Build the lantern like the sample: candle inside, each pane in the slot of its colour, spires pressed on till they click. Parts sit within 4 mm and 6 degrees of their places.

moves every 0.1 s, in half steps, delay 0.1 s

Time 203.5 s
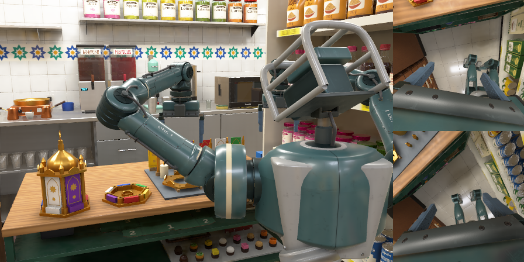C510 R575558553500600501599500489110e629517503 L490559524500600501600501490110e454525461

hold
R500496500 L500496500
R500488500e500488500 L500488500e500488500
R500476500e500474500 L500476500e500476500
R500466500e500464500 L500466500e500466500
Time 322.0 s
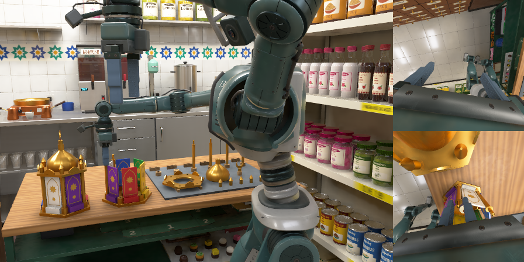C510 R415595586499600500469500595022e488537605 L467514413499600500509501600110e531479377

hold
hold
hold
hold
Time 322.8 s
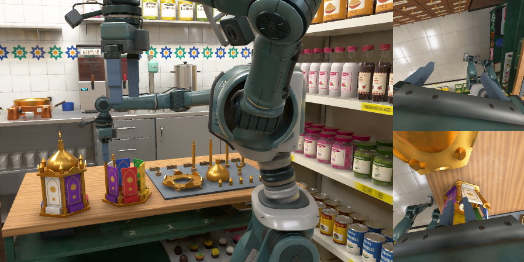C510 R415589586499600500469500595022e489535606 L467514413499600500509501600110e531479377

R537474536e534484538
R553486551e552490549
R565494565e565494554
R572496572
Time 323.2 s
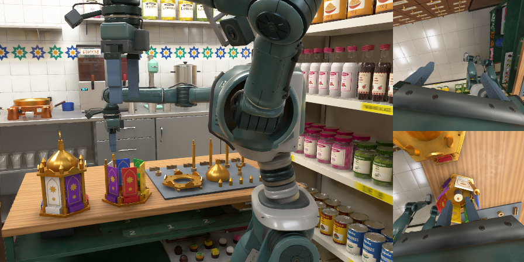C510 R423582593499600500469500595030e496532614 L467514413499600500509500600110e531479377

R576498574
R578500574
R576502574
R575502575501500498500
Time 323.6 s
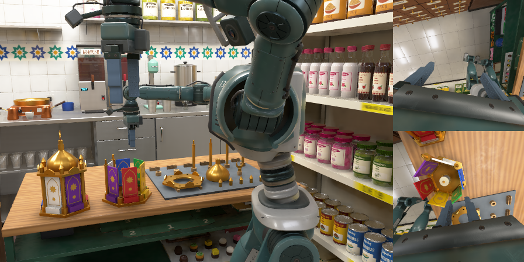C510 R440582610499600500469500595030e514531625 L467514413499600500509500600110e531479377

R575502575
R576504574
R576504574
R576504574
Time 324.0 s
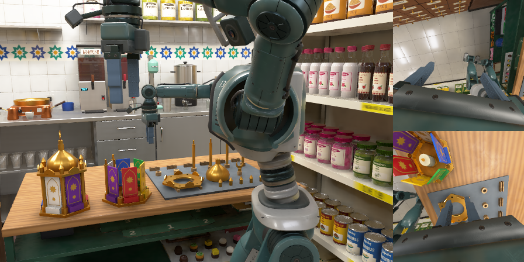C510 R457582627499600500469500595030e532529631 L467514413499600500509500600110e531479377

R575502575
R575504575
R576504574
R576506574
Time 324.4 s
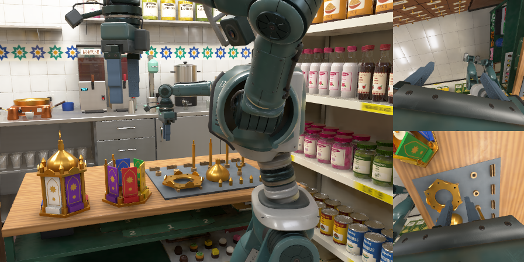C510 R474583643500600500469500595030e548525632 L467514413499600500509500600110e531479377

R576506574
R574506573e543494496
R571506570
R563508562
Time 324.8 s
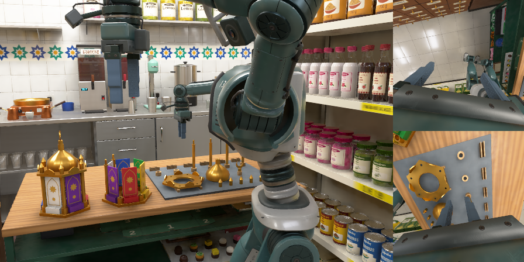C510 R493585662500600500469500595030e562522630 L467514413499600500509500600110e531479377

R550510548
R532508532
R515504517
R505502504
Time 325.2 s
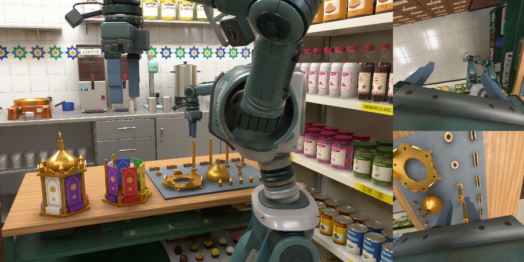C510 R502587671500600500469500595030e564521630 L467514413499600500509501600110e531479378

hold
R500500500
R500502500
R498512499501500498500
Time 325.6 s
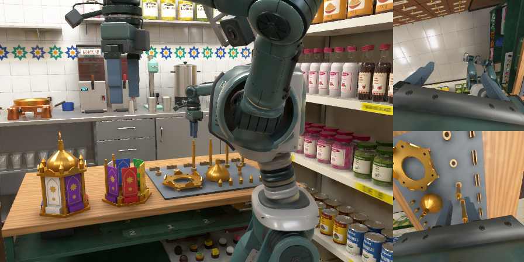C510 R502587671500600500469500595030e564521630 L467514413499600500509501600110e531479378

R498524499
R499530502
R499530502
R500526500500502500500
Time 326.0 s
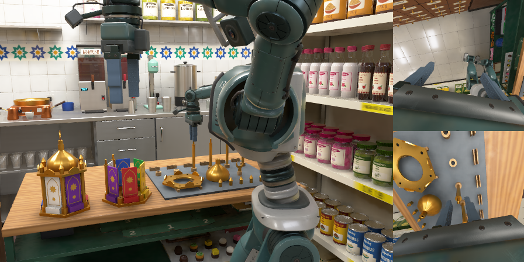C510 R502593671501600500469500595030e563521630 L467514413499600500509501600110e531479378

R500518500
R500510500
hold
hold
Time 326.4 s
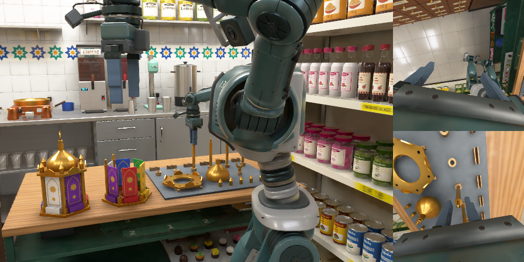C510 R502596671501600500470500595030e562521630 L467514413499600500509501600110e531479378

R500500500500500500470
hold
hold
hold
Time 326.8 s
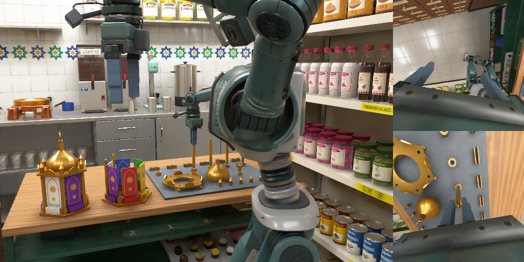C510 R502596671501600500470500595008e562521630 L467514413499600500509501600110e531479378

hold
hold
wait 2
R498472499
R498446499
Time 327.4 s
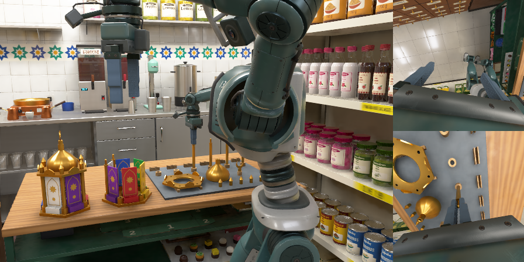C510 R502596671501600500470500595007e562521630 L467514413499600500509501600110e531479378

R495436496
R487440488
R471458475
R455478461
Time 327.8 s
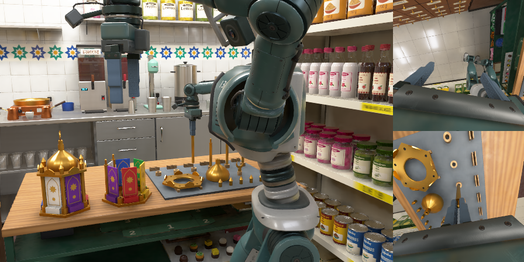C510 R501583670501600500470500595007e564520630 L467514413499600500509501600110e531479378

R439490448
R428496437
R425502433
R424504433
